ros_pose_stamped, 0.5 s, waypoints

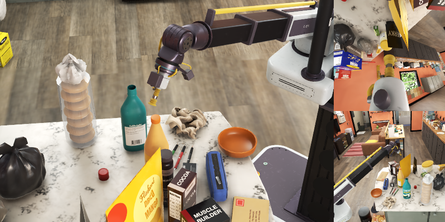R 80 943 406, 2 56 -83, -100 1 -1, 40. Camera -714 1815 1349, 50 -59 -63, -77 -64 -1
pose: {position: {x: 0.0805, y: 0.9428, z: 0.4063}, orientation: {x: -0.674, y: 0.678, z: 0.201, w: 0.212}}
gripper: {position: 0.0400}

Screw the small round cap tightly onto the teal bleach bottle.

pose: {position: {x: 0.2014, y: 0.9618, z: 0.3699}, orientation: {x: -0.873, y: 0.394, z: 0.078, w: 0.277}}
